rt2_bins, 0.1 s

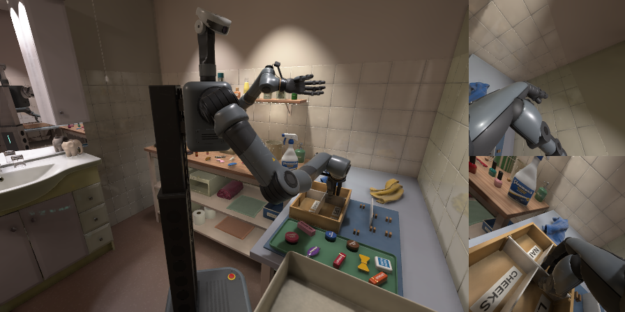R 597 -61 63, 5 5 -100, 56 83 7, 14, tips 17 31 124, 25 62 125, 6 62 124, -14 63 121. L 532 66 568, 59 -79 14, -79 -54 30, 96, tips 17 13 122, 29 -106 123, 6 -107 125, -18 -107 121. Base. Camera 32 -875 552, 13 94 -32, 99 -14 -1

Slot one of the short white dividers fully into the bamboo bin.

0 126 130 134 127 127 128 217 128 128 128 128 128 128 128 128 128 128 128 128 128 128 128 128 128 128 0 128 128 128 128 128 128 128 128 128 128 128 128 128 128 128
